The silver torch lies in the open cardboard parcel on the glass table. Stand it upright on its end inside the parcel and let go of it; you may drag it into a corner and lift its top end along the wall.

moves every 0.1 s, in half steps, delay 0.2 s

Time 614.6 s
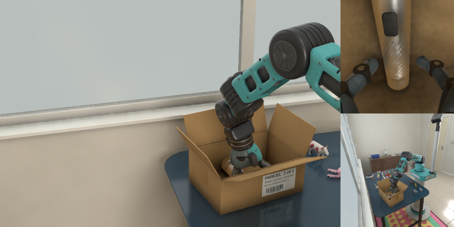C526 R554702559524597502589477540044t500470622i519582612m500529623r481582612

R500500500
hold
hold
hold
R500500500
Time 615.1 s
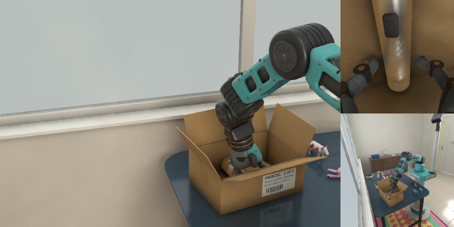C526 R554702559524597502589477540044t500470621i519582612m500529623r481582612

hold
Rt500502500m500498500
Rt500506500m500494500
Rt500509500m500491500
Rt500511500m500489500
Rt500502500m500498500
Rt500504499i500503497m500493498r500503497
Rt500507498i500501500m500488496r500501500
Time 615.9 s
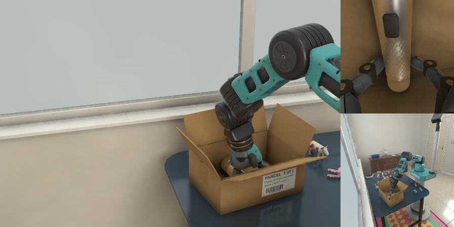C526 R554702559524597502589477540027t500478622i519582612m500520623r481582612

Rt500510497i500497502m500485495r500497502
Ri500496503m500487496r500496503
Rt500511497i500495504m500486496r500495504
Ri500494504r500494504
Rt500510497
Rm500485495
